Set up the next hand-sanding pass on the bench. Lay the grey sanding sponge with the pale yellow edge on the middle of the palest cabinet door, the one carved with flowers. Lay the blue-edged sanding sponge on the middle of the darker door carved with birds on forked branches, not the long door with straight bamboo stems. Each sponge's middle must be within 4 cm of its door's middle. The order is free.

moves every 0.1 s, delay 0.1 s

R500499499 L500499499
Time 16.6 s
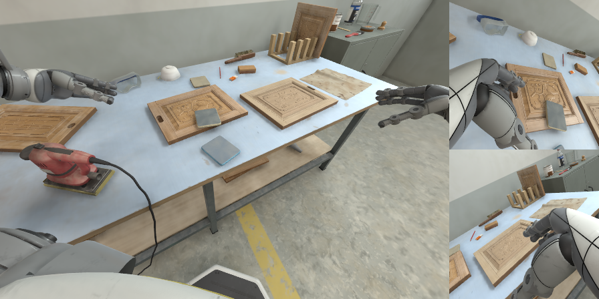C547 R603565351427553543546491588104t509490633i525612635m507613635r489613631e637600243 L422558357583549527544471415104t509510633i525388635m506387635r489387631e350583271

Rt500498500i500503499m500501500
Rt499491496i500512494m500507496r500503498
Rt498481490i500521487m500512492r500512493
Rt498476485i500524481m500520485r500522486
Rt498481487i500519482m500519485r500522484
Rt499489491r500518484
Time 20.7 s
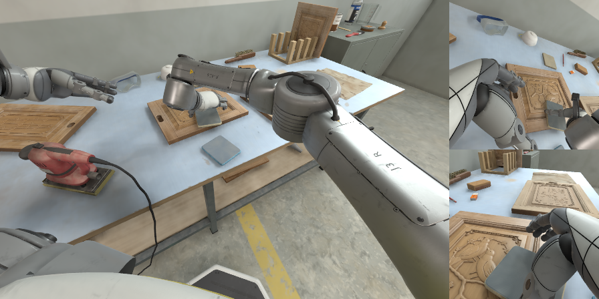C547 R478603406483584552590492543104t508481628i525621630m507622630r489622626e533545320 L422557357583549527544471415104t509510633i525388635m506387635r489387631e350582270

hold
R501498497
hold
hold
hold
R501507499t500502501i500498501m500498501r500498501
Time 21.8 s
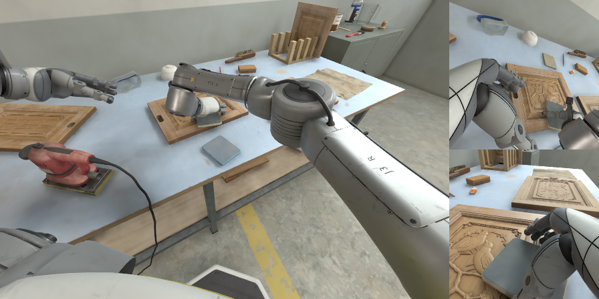C547 R478609406483584552590492543104t509489632i525614634m507614634r489615630e533549320 L422557357583549527544471415104t509510633i525388635m506387635r489387631e350582270

Rt501507501i500496500m500494501r499491501
Rt500503500i500497499m500494500r498491501
Ri500497500m500495500r498491501
Rt500503500
Rm500499500r499490502
R499499499t500504501i500498500m500499500r499488502
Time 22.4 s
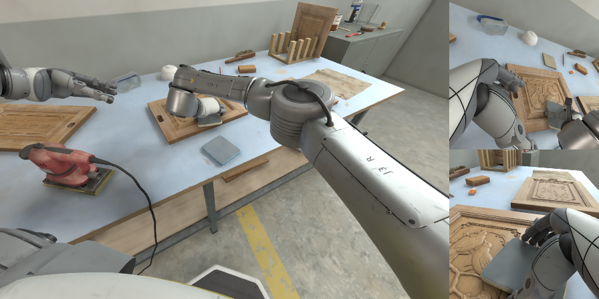C547 R479609406484584552590491543089t510497634i524601635m507603635r490608630e532549320 L422557357583549527544471415104t509510633i525388635m506387635r489387631e350582270

R500491499 L501499499
R502482500
R509470502r499496500
R516464504
R522466507
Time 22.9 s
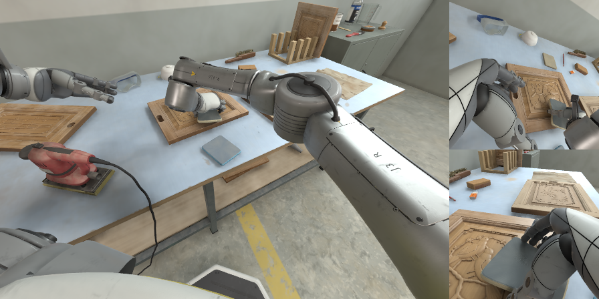C547 R480603406483584552590492543086t510499634i524599635m507602635r489598631e535545320 L423557357583549527544471415104t509510633i525388635m506387635r489387631e351582270

R522474508
R515485505
hold
hold
hold
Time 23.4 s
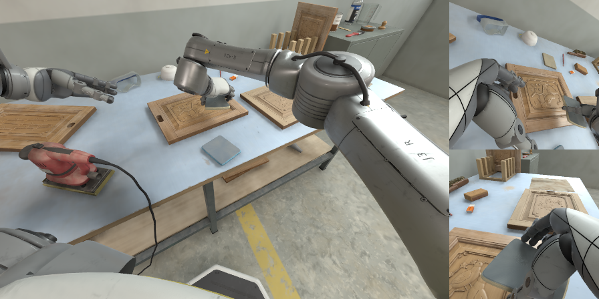C547 R488592410482584552590492543086t510499634i524599635m507602635r489598631e542538321 L422557357583549527544471415104t509510633i525388635m506387635r489387631e350582270

R517495505501498500500
R534492512501497500500
R548490518501497501500e540501503
R551490519501496501500
R553492520502496501500
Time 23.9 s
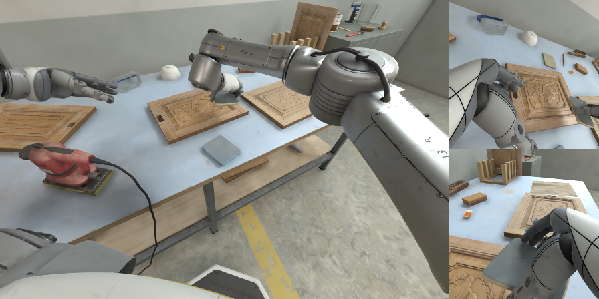C547 R499590414481583552589492545086t510499634i524599635m507602635r489598631e553537322 L423557357583549527544471415104t509510633i525388635m506387635r489387631e350582270

R553493520502496501500
R554495520502496501500
R554496520501496501500
R554498520501496501500
R554499520502496501500
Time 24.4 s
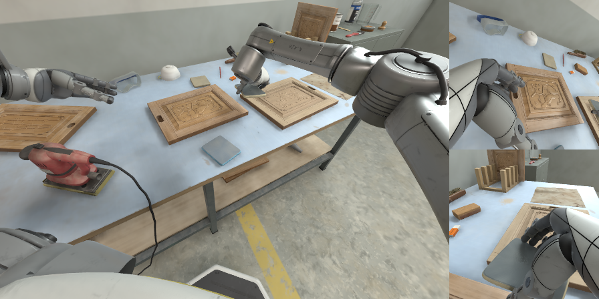C547 R526587425476582552585492552086t510499634i524599635m507602635r489598631e574538320 L422557357583549527544471415104t509510633i525388635m506387635r489387631e350582270

R553501520502496501500
R553503520502496501500
R554506520502496501500
R553509520503496501500
R552515519503496501500
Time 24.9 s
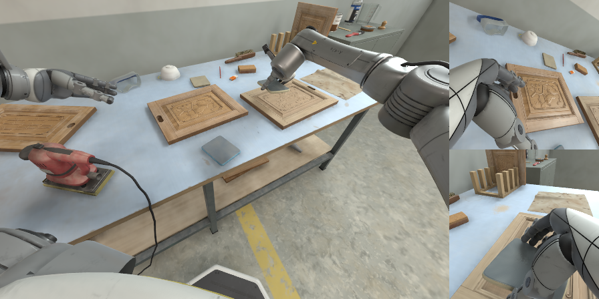C547 R553589436471580552581492558086t510499634i524599635m507602635r489598631e587542317 L422557357583549527544471415104t509510633i525388635m506387635r489387631e350582270

R548520518502496501500
R540528515502498500500
R530534511502499500500
R517532506
R508525501
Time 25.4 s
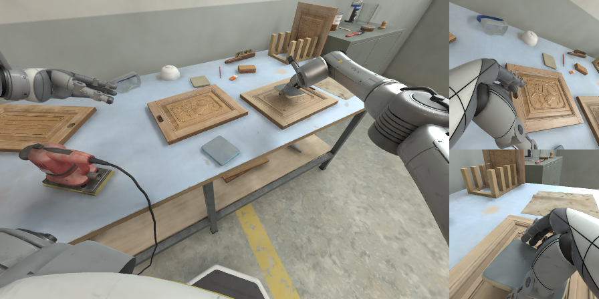C547 R575601445467579552578491563086t510499634i524599635m507602635r489598631e586554317 L422557357583549527544471415104t509510633i525388635m506387635r489387631e350582270

R501513499
hold
hold
hold
hold
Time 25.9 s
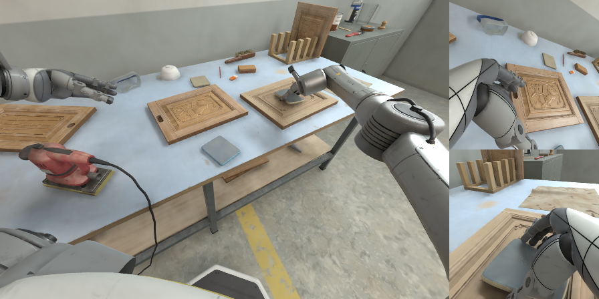C547 R577608446467578553578491562085t510499634i524599635m507602635r489598631e584559317 L422558357583549527544471415104t509510633i525388635m506387635r489387631e350582270

hold
R500498497
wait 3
R500498497t500501500i500502500m500501500r500501500
Rt499493498i500510498m500509498r500510499
R500497497t498485495i500519495m500517496r500519497
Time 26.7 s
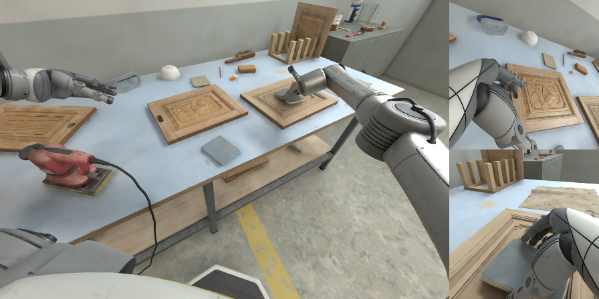C547 R577608446467578553578491562087t510498634i524600635m507603635r488599631e584559317 L422558357583549527544471415104t509510633i525388635m506387635r489387631e350582270

R500494497t498484494i500519494m500517495r500519496
R499480496i500512496r500514496
R496465493
R489455487
R481453479499499499500
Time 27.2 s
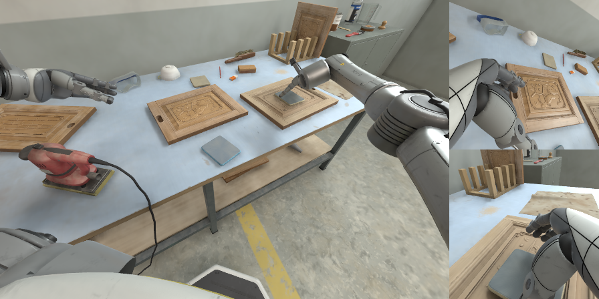C547 R576598445467578553578491562104t508481628i525621629m507622630r488622626e587554316 L422558357583549527544471415104t509510633i525388635m506387635r489387631e350582270

R473459472498499499500
R468468466497499499500e518477490
R464477463
R462482461497499499500
R460488460
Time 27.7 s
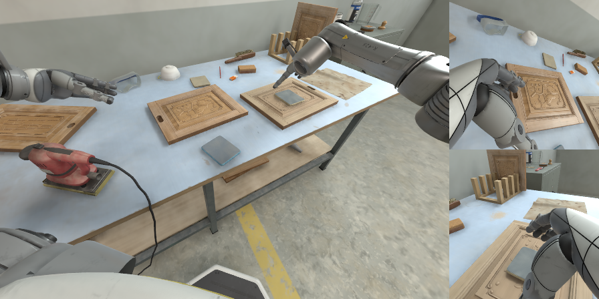C547 R560581430468580551577491563104t508481628i525621629m507622630r488622626e599540311 L422558357583549527544471415104t509510633i525388635m506387635r489387631e350583270

R459492460497498499500
R460496460
R460498460497499499500
R460501459497499499500
R459503459497498499500
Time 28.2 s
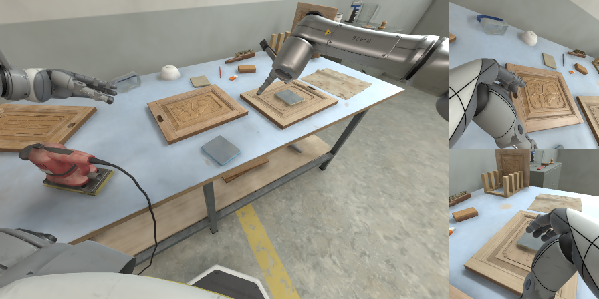C547 R540579410469582549577491564104t508481628i525621629m507622630r488622626e600532310 L422558357583549527544471415104t509510633i525388635m506387635r489387631e350583270

R459505459497499499500
R460508460497499499500
R460510460497499499500
R461512461
R460515461498499499500
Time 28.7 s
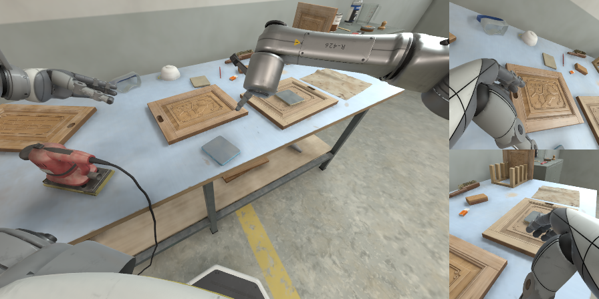C547 R519583389470584545576492565104t508481628i525621629m507622630r488622626e593529313 L422558357583549527544471415104t509510633i525388635m506387635r489387631e350582270

R461518462498499499500
R463522463497499499500
R465527464497499499500
R468533467498499499500e469521511
R472537471499499499500e470527510
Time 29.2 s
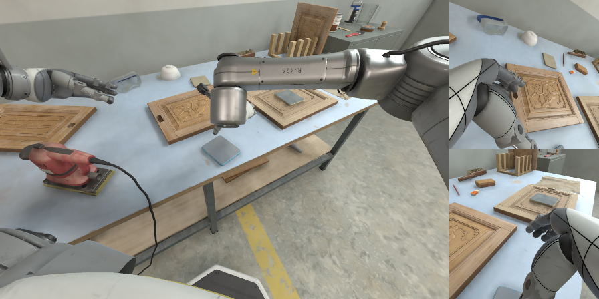C547 R500594371471586542575493566104t508481628i525621629m507622630r488622626e579532318 L422558357583549527544471415104t509510633i525388635m506387635r489387631e350582270

R480535479499499499500
R488530486
R495518493
hold
hold
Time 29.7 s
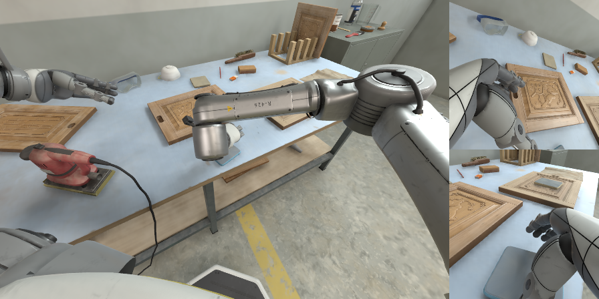C547 R492609363471586541574493567104t508481628i525621629m507622630r488622626e569543321 L422558357583549527544471415104t509510633i525388635m506387635r489387631e350583270

hold
R500499499
hold
hold
R501499500
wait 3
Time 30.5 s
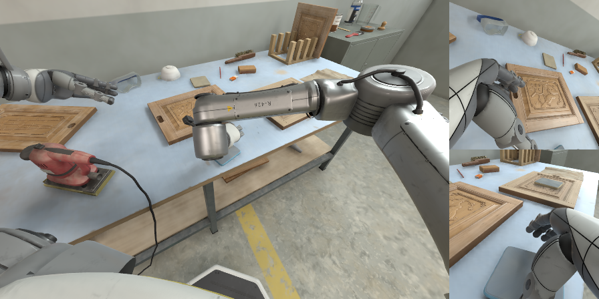C547 R492609364471587541574493567104t508481628i525621629m507622630r488622626e569543321 L422558357583549527544471415104t509510633i525388635m506387635r489387631e350583270

R501508498500499501500t500503502i500498502m500497502r500496502
R501516498t501507504i500495504m500493504r500492504
R501517499t501510505i500491505m500490505r500489505
R501512499t501511504i500489504m500489503r500489503
Rt501509502i500489502m500489501r500489501
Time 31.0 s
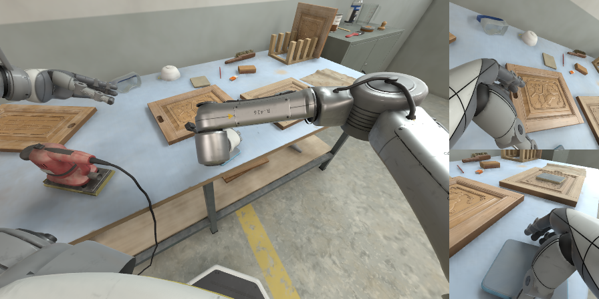C547 R492615364470586541573494568104t508487632i524614634m507613634r489614631e569546322 L422558357583549527544471415104t509510633i525388635m506387635r489387631e350583270

R501505498t500499499i500490501m500494501
Rt500501501i500495500m500494500
Rt501505502i500497500r499493501
Rt501509502m500497500
R500503499t502512501
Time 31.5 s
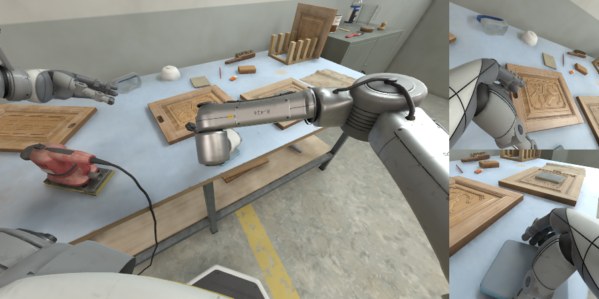C547 R492615364470586541574494567098t508488632i524602635m507602635r490608630e569547322 L422558357583549527544471415104t509510633i525388635m506387635r489387631e350583270

R500495500t500505502i500497500m500497500r498491501
R499485502t500505502i500496500m500496500r498488501
R496472507i500496500m500495500r499489501
R493464512
R491466518r500495500
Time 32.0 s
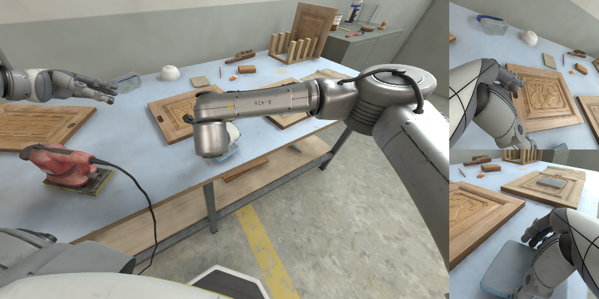C547 R491607366470586540573494568089t509493634i524598635m506598635r488596631e569543321 L422558357583549527544471415104t509510633i525388635m506387635r489387631e350582270

R491474520
R494485513t500502500
R498494504
hold
Rt500502500i500499500m500499500r500498500
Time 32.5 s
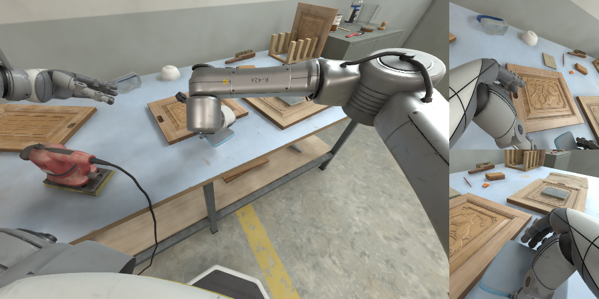C547 R488598372470587540573494568088t509493634i524597635m506597635r488594631e566537321 L422558357583549527544471415104t509510633i525388635m506387635r489387631e350582270

Rt500503501
Rr500497500
Ri501499500m500499500
hold
Ri500499500
R497495506501498501500
R491488520501494501500
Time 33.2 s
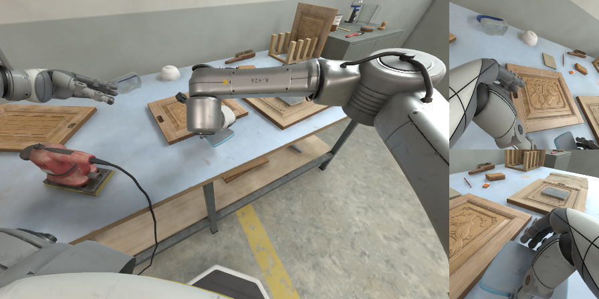C547 R488599372470586541573494568086t509494634i525596635m506596635r488593631e566537321 L422558357583549527544471415104t509510633i525388635m506387635r489387631e350583270

R485483533502490502500
R482483542503488503500
R480486547503487503500
R479489549503487503500
R478493550504487504500
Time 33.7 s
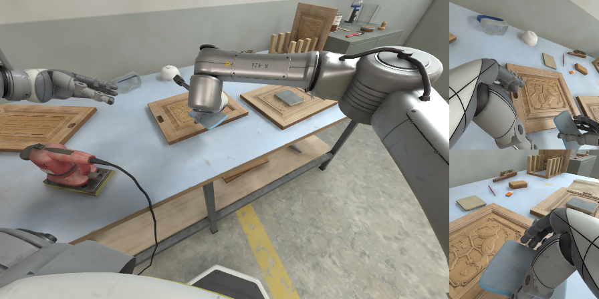C547 R480592390461584537561494579085t509494634i525596635m506596635r488593631e564536321 L422558357583549527544471415104t509510633i525388635m506387635r489387631e350582270

R478499550504487504500
R478506549504487504500
R479514547504487504500
R483524540504488504500
R489533529504491503500
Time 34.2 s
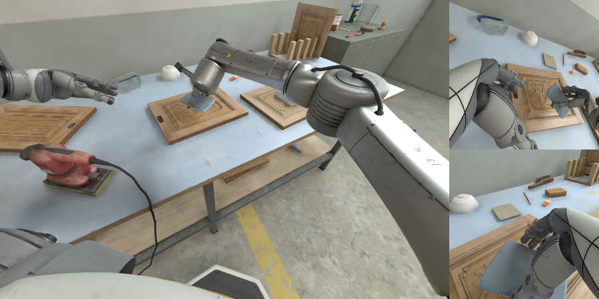C547 R467594415449581529541493591085t509494634i525596635m506596635r488593631e550546322 L422558357583549527544471415104t509510633i525388635m506387635r489387631e350582270

R494534517504495503500
R498527507
R500517501
R501508499
hold
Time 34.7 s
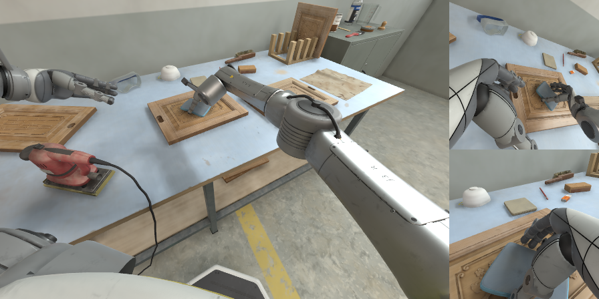C547 R464608424444578527533491594085t509494634i525596635m506596635r488593631e540559320 L422558357583549527544471415104t509510633i525388635m506387635r489387631e350582270

R501500498500500500500
hold
hold
hold
R500499498t500501500i500502500m500502500r500501500
R500498498t499495498i500512499m500512499r500511500
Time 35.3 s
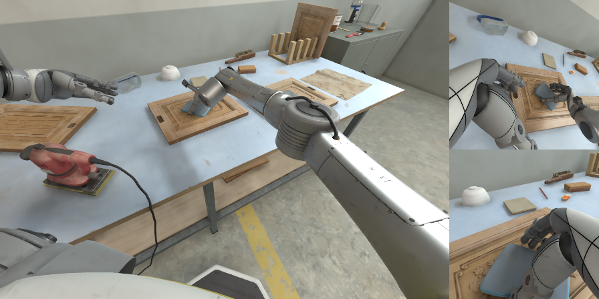C547 R464609425444578528533490594085t509494634i525596635m506596635r489593631e539559321 L422558357583549527544471415104t509510633i525388635m506387635r489387631e350583270

Rt498487495i500522496m500521497r500520497
R501494497t498487494i500522494m500521495r500519497
R502480496m500514496r500519495
R503465494t500498498r500511497
R505453489
